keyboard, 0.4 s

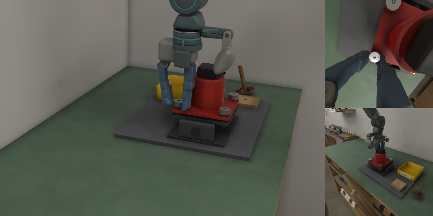R 64 399 1068, 0 100 0, 96 0 -29, 25. Camera 488, 1 36 93, 100 -4 0

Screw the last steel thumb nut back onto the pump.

> a10 s3 e37 x25
